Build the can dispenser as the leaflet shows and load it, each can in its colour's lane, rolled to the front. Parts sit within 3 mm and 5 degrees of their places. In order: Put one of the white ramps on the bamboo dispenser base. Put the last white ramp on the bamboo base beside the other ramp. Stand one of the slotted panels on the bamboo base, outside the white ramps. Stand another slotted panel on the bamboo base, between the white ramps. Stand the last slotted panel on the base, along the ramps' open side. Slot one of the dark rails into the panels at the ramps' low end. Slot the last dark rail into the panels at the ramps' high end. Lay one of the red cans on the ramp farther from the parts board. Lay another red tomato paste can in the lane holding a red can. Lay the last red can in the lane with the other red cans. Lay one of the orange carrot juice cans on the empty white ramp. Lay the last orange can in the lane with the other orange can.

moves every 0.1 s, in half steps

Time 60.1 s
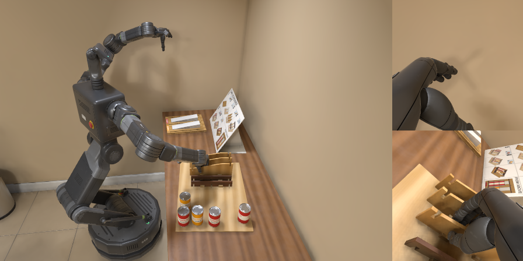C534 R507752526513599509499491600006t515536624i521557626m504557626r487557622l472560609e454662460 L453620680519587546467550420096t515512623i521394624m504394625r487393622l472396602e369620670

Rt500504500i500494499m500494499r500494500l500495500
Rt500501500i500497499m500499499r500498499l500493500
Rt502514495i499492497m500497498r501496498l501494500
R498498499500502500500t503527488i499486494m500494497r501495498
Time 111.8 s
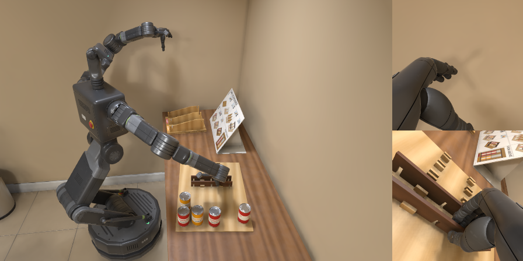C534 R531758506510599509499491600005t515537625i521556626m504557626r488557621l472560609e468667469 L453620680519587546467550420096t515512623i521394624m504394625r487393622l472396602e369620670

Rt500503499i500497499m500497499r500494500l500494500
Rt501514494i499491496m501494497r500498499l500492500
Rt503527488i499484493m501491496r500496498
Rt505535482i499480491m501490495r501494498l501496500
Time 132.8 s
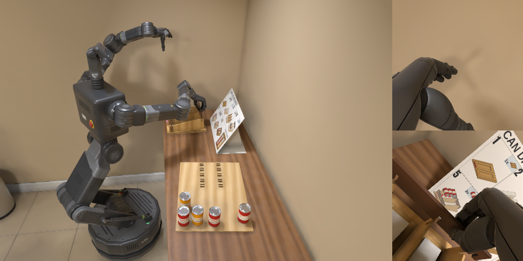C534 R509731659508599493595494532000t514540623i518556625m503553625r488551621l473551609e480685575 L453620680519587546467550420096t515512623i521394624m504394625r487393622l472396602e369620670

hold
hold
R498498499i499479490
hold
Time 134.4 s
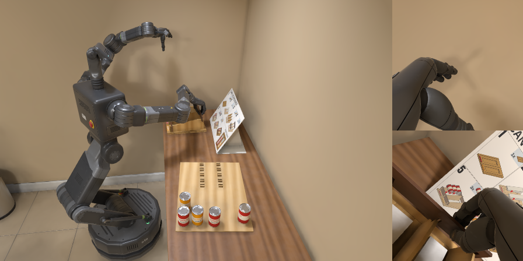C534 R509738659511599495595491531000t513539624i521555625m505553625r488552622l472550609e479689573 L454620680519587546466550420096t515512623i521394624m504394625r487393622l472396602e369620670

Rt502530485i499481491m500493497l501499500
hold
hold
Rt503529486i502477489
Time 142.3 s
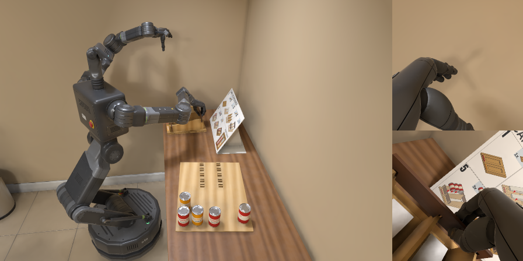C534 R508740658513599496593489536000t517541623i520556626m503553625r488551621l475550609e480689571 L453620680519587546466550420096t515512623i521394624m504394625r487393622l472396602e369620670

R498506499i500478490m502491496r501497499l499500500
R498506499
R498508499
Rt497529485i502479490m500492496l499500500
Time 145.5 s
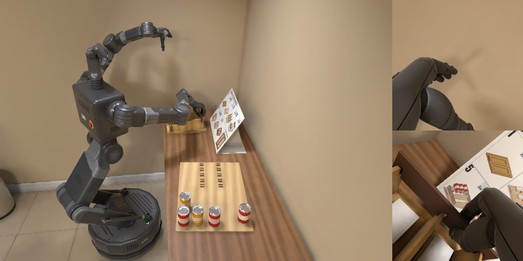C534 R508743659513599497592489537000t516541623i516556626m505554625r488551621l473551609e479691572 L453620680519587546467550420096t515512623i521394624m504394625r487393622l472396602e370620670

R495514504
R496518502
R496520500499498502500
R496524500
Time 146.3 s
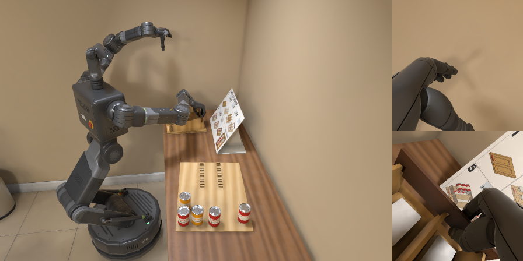C534 R508744660513599497592489538000t517542623i516556626m505554625r488551621l473551609e479692573 L453620680519587546467550420096t515512623i521394624m504394625r487393622l472396602e370620670

hold
R493516503
R494514506498498503500
R493516508
R492518505499498502500
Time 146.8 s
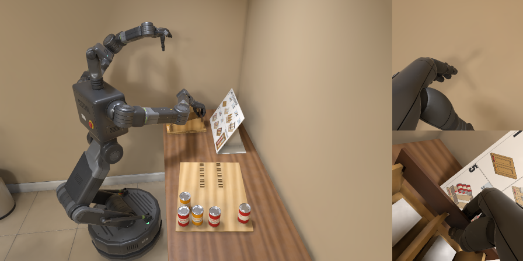C534 R508744661512599496592490539000t517542623i516556626m505554625r488551621l473551609e478692573 L453620680519587546466550420096t515512623i521394624m504394625r487393622l472396602e370620670

R492522502
R495508501
R495506501
R495510501
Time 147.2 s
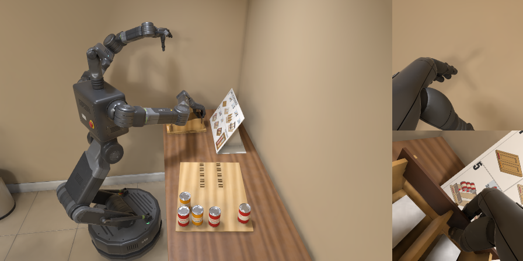C534 R508747661512599496591490539000t517542623i516556626m505554625r487551621l473551609e478693573 L454620680519587546466550420096t515512623i521394624m504394625r487393622l472396602e370620670

hold
hold
hold
R498504496500500500500
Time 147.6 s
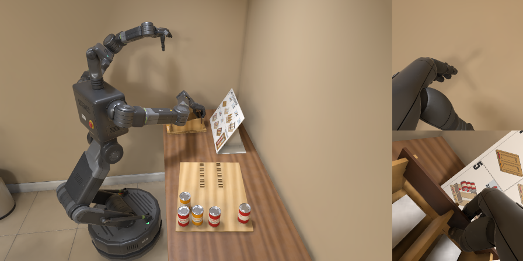C534 R508747661512599496591490539000t517542623i516556626m505554625r488551621l473551609e478693573 L453620680519587546467550420096t515512623i521394624m504394625r487393622l472396602e370620670

R499500490
R499502490501500498500
R499500495
R499504497
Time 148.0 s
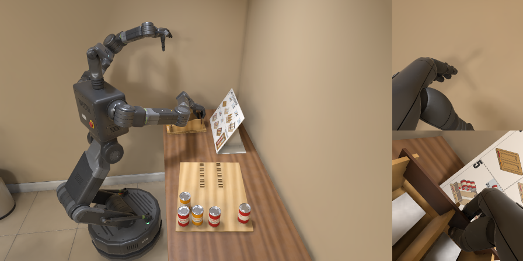C534 R508748660513599497591489540000t517542623i516556626m505554625r488551621l473551609e479694572 L454620681519587546467550420096t515512623i521394624m504394625r487393622l472396602e369620670

R499504497
hold
hold
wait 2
Rt500515494i503488496m500495498r500498499
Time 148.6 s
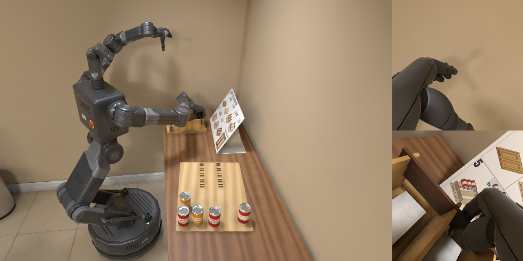C534 R508749659513599497591489540000t517541623i517557626m505555625r487551621l473551609e478694572 L453620680519587546467550420096t515512623i521394624m504394625r487393622l472396602e369620670

Rt500501500i500499500m500499500r500499500
Rt500499500i499501500m500501500r500501500l500501500
Rt500499500i499501500m500502500r500502500l500502500
Rt500499499i499502499m500502499r500503500l500503500
Rt500498500i499503500m500503500r500503500l500504500
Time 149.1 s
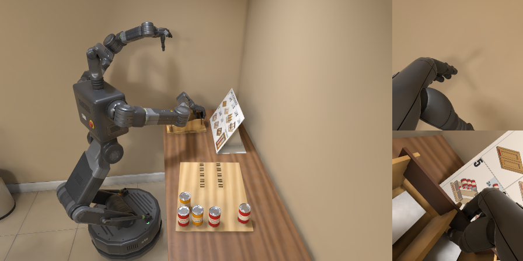C534 R508749659513599497591489539004t518539623i516559626m504557625r487553621l473553609e478694572 L454620680519587546466550420096t515512623i521394624m504394625r487393622l472396602e370620670

Rt499491500i500508500m500508500r500511500l499511500
Rt498489501i502508500m500509500r500509500l500511500
Rm500507500r500509500
Ri503502499r500506500l500507500
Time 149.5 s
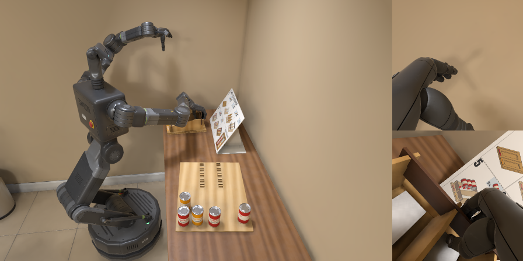C534 R508749659513599497591489539023t516528624i518567626m504566625r487564621l473564609e478694572 L453620680519587546466550420096t515512623i521394624m504394625r487393622l472396602e370620670

hold
Ri503500500
R498486499e502488504
R498468499l500501500e508476502
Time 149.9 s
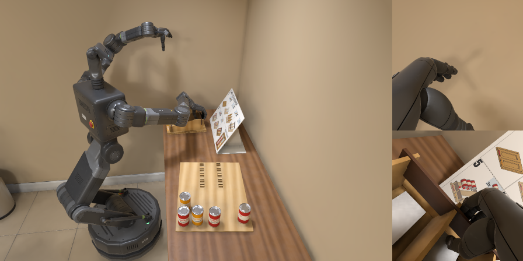C534 R508748660513599497591489539024t516527624i521567625m504566625r487567621l472568609e479694572 L454620680519587546466550420096t515512623i521394624m504394625r487393622l472396602e369620670

R498448499e511470502
R499436497e510472499
R497428498
R493424496
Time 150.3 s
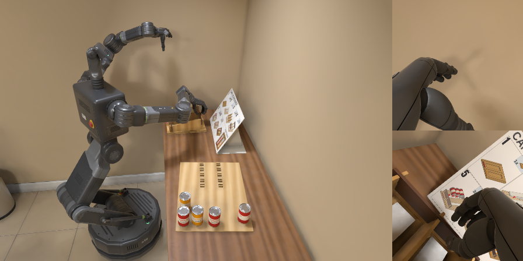C534 R508736660513599497591489539024t516527624i521567625m504566625r487567621l472569609e481688571 L453620680519587546467550420096t515512623i521394624m504394625r487393622l472396602e369620670

R473430491499500497500
R444436480500500493500
R415446470501500491500
R397456461502500489500e508488491
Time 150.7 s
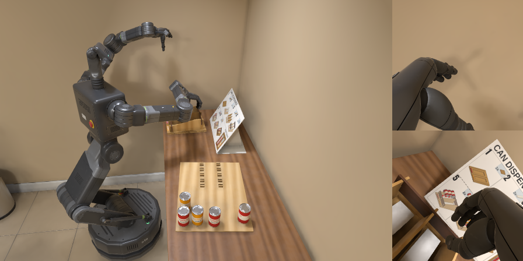C534 R496724655518598497591485539024t516527624i521567625m504566625r487567621l472569609e483684569 L454620680519587546466550420096t515512623i521394624m504394625r487393622l472396602e369620670

R388462460502500489500
R388466460500500488500
R387466459500500488500
R387468459500500488500e486484531
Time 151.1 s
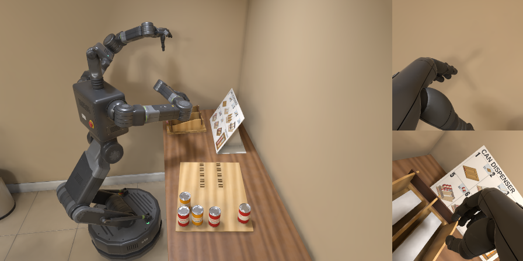C534 R475717648526597499589477539024t516527624i521567625m504566625r487567621l472569609e482683570 L453620680519587546467550420096t515512623i521394624m504394625r487393622l472396602e369620670

R389468463502500489500e485442540
R400470468501500491500e481396547
R417474471501500491500e476384544
R440482475e472408535
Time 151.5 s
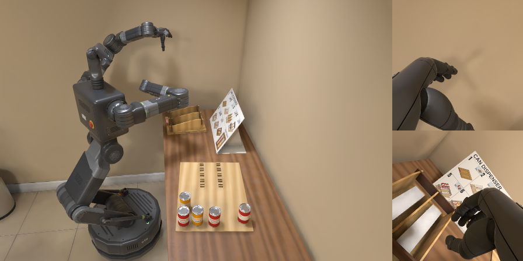C534 R458712642532595500587470539024t516527624i521567625m504566625r487567621l472569609e479668578 L453620680519587546467550420096t515512623i521394624m504394625r487393622l472396602e370620670

R461488483499502497500e480440521
hold
R495498497498500499500
hold
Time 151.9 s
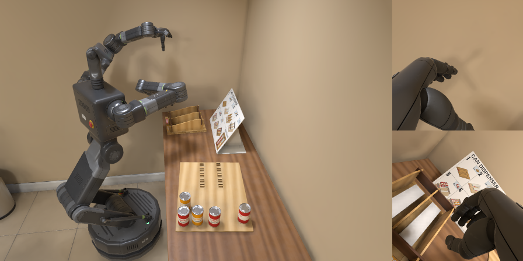C534 R454711640533594500587469539024t516527624i521567625m504566625r487567621l472569609e476660581 L453620680519587546466550420096t515512623i521394624m504394625r487393622l472396602e370620670

R499498497
hold
B498497497
B493492493
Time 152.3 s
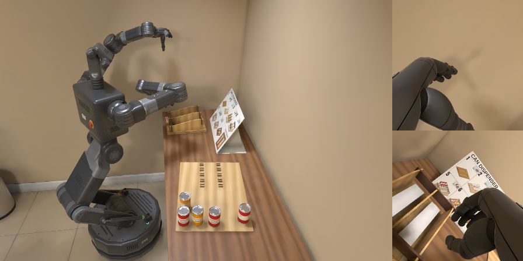C534 R455712639533594499587469538024t516527624i521567625m504566625r487567621l472569609e476660581 L454620680519587546466550420096t515512623i521394624m504394625r487393622l472396602e370620670

B487485488
B482479482
B478474477
B473469472
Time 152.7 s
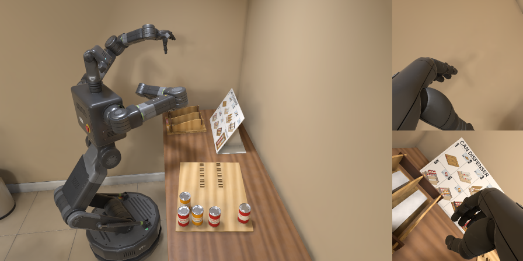C534 R459711622533594497589469533024t516527624i521567625m504566625r487567621l472569609e477660565 L460620662522587545462550422096t515512623i521394624m504394625r487393622l472396602e375620659

B468464468
B464460464
B460456461
B458453458
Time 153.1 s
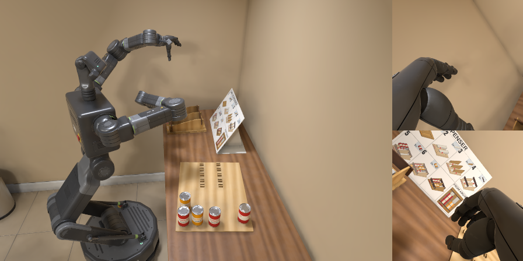C534 R464711589533594494592470524024t516527624i521567625m504566625r487567621l472569609e476660532 L470620629527587542454550427096t515512623i521394624m504394625r487393622l472396602e384620636

B455450455
B453448453
B451446451
B450446450
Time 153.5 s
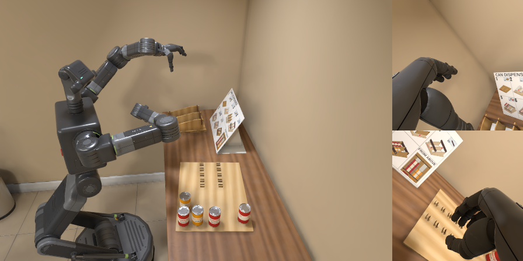C534 R466711546532594489595470511024t516527624i521567625m504566625r487567621l472569609e470660489 L477620585532587538444550434096t515512623i521394624m504394625r487393622l472396602e393620605

B450445450
B450445451
B452447452
B453449453
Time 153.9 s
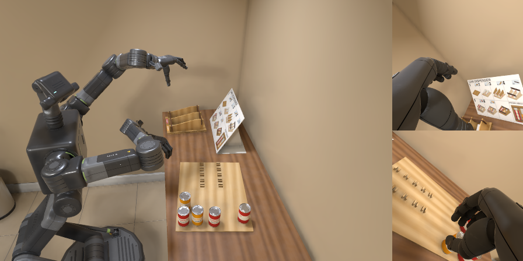C534 R461711502530594485595470497024t516527624i521567625m504566625r487567621l472569609e457660445 L478620538537587533435550443096t515512623i521394624m504394625r487393622l472396602e397620570

B455450455
B458453458
B462457462
B465461465
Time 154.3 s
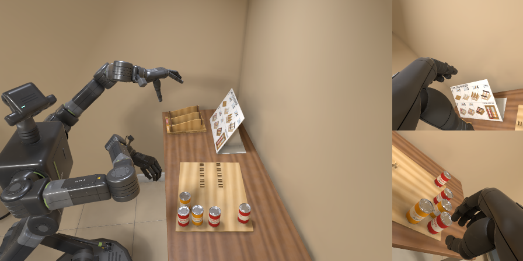C534 R452711465528594482594470486024t516527624i521567625m504566625r487567621l472569609e440660408 L473620499541587529429550451096t515512623i521394624m504394625r487393622l472396602e397620540

B469465468
B473470473
B478475478
B483480483
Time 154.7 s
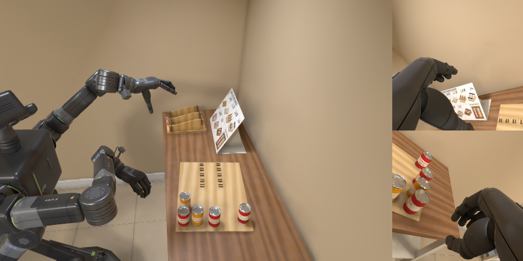C534 R444711443526594480593469478024t516527624i521567625m504566625r487567621l472569609e427660386 L467620476543587525425550457096t515512623i521394624m504394625r487393622l472396602e395620521

B489486488
B494492493
hold
hold
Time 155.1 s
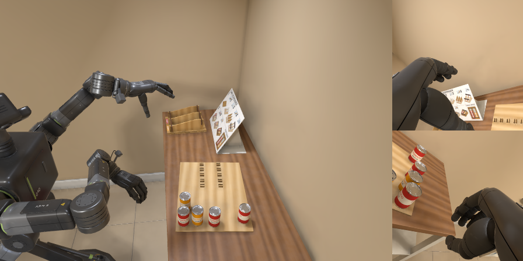C534 R442711438526594479592469477024t516527624i521567625m504566625r487567621l472569609e423660379 L466620470544587525424550458096t515512623i521394624m504394625r487393622l472396602e394620515

hold
hold
hold
hold
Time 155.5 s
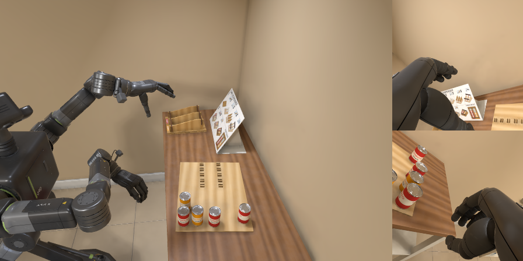C534 R442711439526594479592469477024t516527624i521567625m504566625r487567621l472569609e423660379 L466620471544587524424550458096t515512623i521394624m504394625r487393622l472396602e394620515

hold
hold
hold
R500488484501498498500e498480480
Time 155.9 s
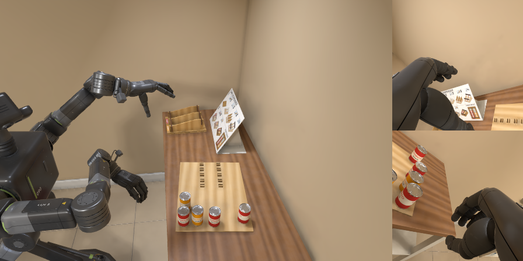C534 R442711439526594479592469477024t516527624i521567625m504566625r487567621l472569609e423660379 L466620471543587524424550458096t515512623i521394624m504394625r487393622l472396602e394620515

R503476464e493450461 L497500498t500498501i500502501m500503500r500503500l500502501
R508460440502496497500e482418440 L497512493495496501500t500492501i500508501m500508500r500508500l500506503
R511452425502496497500e470398426 L500532488489490503500t500489501i500511501m500512500r500512500l500508504e505504491
R513446412503494495500e456396410 L508566484482484506500t500488500i500513500m500512500r500512500e503500488
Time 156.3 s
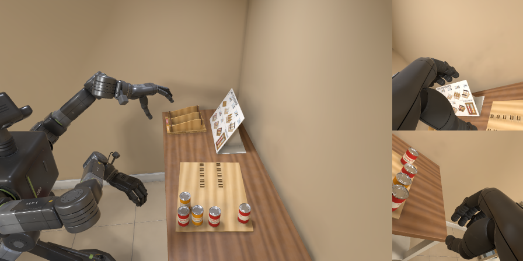C534 R445704427529594481592467479024t516527624i521567625m504566625r487567621l472569609e420647369 L467625470541588522426547452083t515503624i521405626m504404625r488403622l472402606e395621514

R516440404505494496500e449418392 L511592481479478508500t500496501i500501500m500501500r500506500l501505502e500494484
R514438403505494496500e446452381 L511608478474476508500t500484501i500507501m500504500r500505500l501506502e512506484
R514440403503494495500e444478377 L511616478472474508500t500496500i500503500m500504500e519516484
R516440404503492495500e435490379 L511620478472474508500t500490500i500506500m500504500e525526482
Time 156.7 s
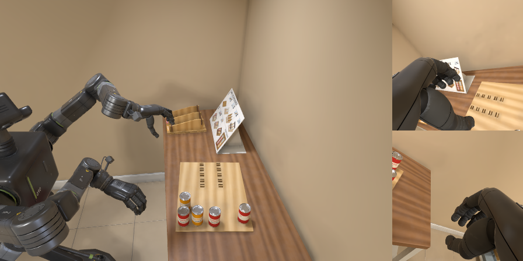C534 R448693408533593485592465482024t516527624i521567625m504566625r487567621l472569609e410635347 L469647465534593512433533434066t515492625i521411626m504409625r488410622l473409608e396622512

R516438404503492495500e428504379 L510618480470472507500t500505499i500498499r500501500e531538484
R514438403503494495500e423520381 L510620480470474503500t500499500i500501500m500502500e538552488
R513438405503494495500e418528392 L510620480473474498500t500505499i500499500l500502501e538562491
R516438404503494495500e415532402 L508622479475474492500m500501500e537564489
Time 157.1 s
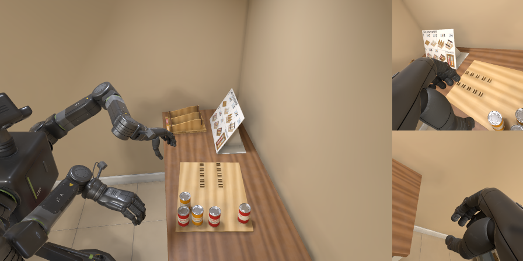C534 R452681390536593489592463486024t516527624i521567625m504566625r487567621l472569609e395638324 L471671461532595500446518418067t515493625i521411626m504411625r488410622l473410609e403631509

R515436406504494493500e412534414 L508620479475472487500e536566487
R516436404504494493500e413538424 L507620481478472482500t500501500e533568485
R514440408503492495500e419540437 L505620480480472479500l500499500e529570480
R514444415503494495500e431538451 L505616480482474472500e528576477
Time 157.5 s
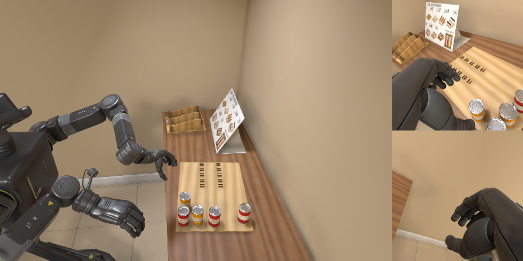C534 R455669371540591494591460489024t516527624i521567625m504566625r487567621l472569609e378645309 L474694456544590494464511407069t515495624i521411626m504411625r488410622l473410609e409644506

R512450426503494495500e444530466 L505612480484474469500l500498500e527584474
R508462444e461524476 L504606481486474468500e522584467
R505472461501498498500 L503602483487474467500e519582458
R501484482 L502596480490476466500e512610461
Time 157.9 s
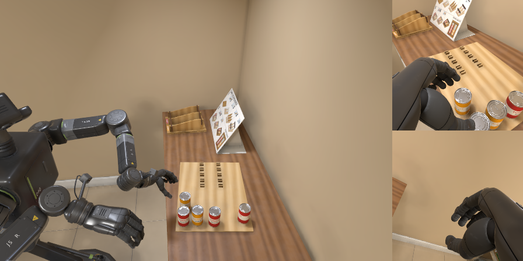C534 R457663360542591496590458491024t516527624i521567625m504566625r487567621l472569609e370650303 L476715452563578495483508402069t515495624i521411626m504411625r488410622l473411609e414660500

L502594480490476466500e501658468
R499496502 L502596480490476466500e481694465
L503596483488476465500e461694456
L502588485490476466500e447668445
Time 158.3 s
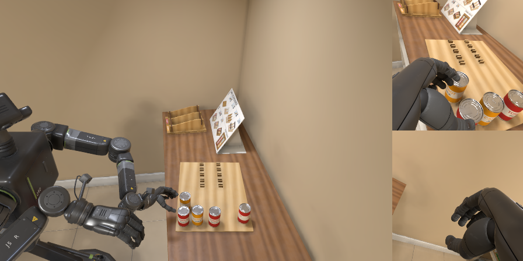C534 R458663360542591496590458491024t516527624i521567625m504566625r487567621l472569609e369650303 L477733448579562502500504400069t515495624i521411626m504411625r488410622l473411609e411693493

L503580488493478470500e437640438
L507564492496486479500e447596445
L513544498497492489500e464554462
L511522502499498495500e485522479
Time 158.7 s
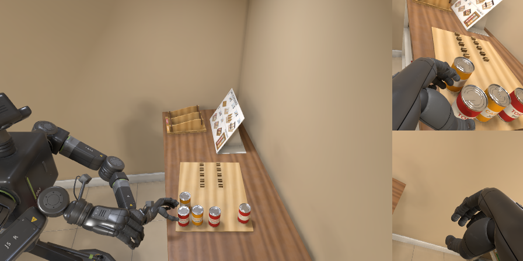C534 R457663360542591496590458491024t516527624i521567625m504566625r487567621l472569609e369650303 L479744447585552508509500400069t515495624i521411626m504411625r488410622l473411609e401713483

L505508503
hold
R496498502
hold
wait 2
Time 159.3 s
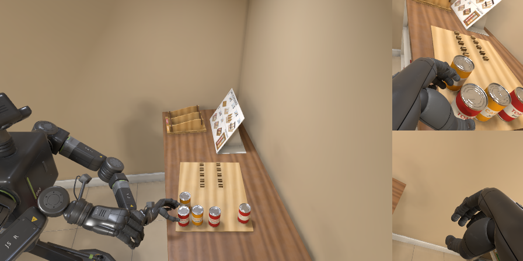C534 R457663360542591496590458491024t516527624i521567625m504566625r487567621l472569609e369650303 L480745447585551508509500400069t515495624i521411626m504411625r488410622l473411609e401714482

R497496505 L497494501
hold
hold
hold
L508512502
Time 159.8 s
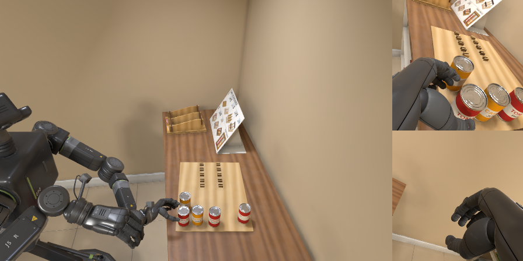C534 R457663360542591496590458491024t516527624i521567625m504566625r487567621l472569609e369650303 L480745447585552508509500400069t515495624i521411626m504411625r488410622l473411609e401714482

L518526501
L524534503e489512472
L527534502e486514468
L524532503e486512468
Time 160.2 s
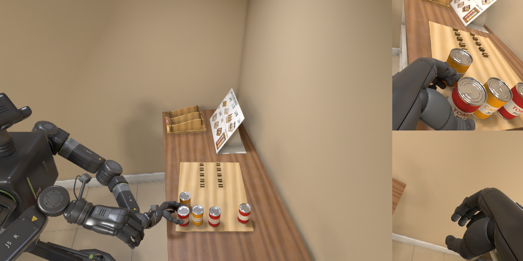C534 R457663360542591496590458491024t516527624i521567625m504566625r487567621l472569609e369650303 L484751447585552508509500400069t515495624i521411626m504411625r488410622l473411609e399716478

L520524502e489504472
L510512503
L502504504
hold
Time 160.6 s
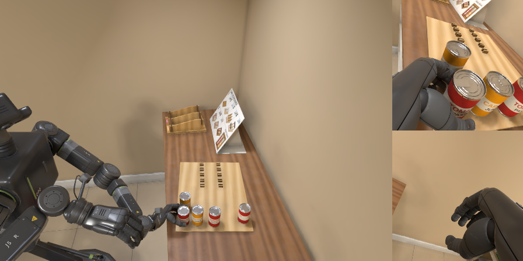C534 R457663360542591496590458491024t516527624i521567625m504566625r487567621l472569609e370650303 L487754447585552508509500400069t515495624i521411626m504411625r488410622l473411609e398716474

R498498503 Lt500497500i500501500m500503500r500503500l499501500
Lt500491500i500507500m500508500r500508500l499507500
Lt500488500i500511500m500512500r500512500l500510500
Lt500488500i500510500m500512500r500512500
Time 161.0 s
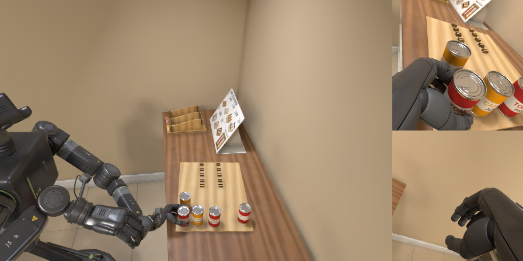C534 R457663361542591496590458491024t516527624i521567625m504566625r487567621l472569609e370650303 L487754447585552508509500400052t515486624i521419626m504420626r488420622l473420610e398716474

Lt500491500i500510500m500501500r500505500l500502499
Lt500493499i500502499m500501499l500501500
Lt501478496i500507498m500504498r500503500
Lt503466491i499514497m500509498r500505499
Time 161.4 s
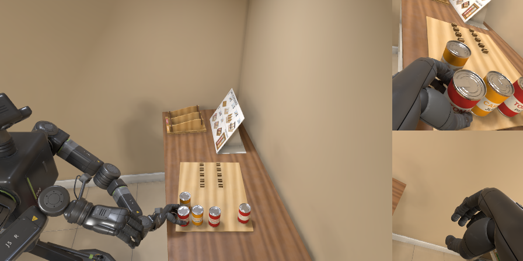C534 R457663360542591496590458491024t516527624i521567625m504566625r487567621l472569609e370650303 L487754447585552508509500400048t516484624i521421625m504420625r487423622l473422609e398716474

Li499516498m500510498
Lt502465490i500520497m500514498l500502500
Lt501466490i500520496m501514497r501505499l500504500
hold
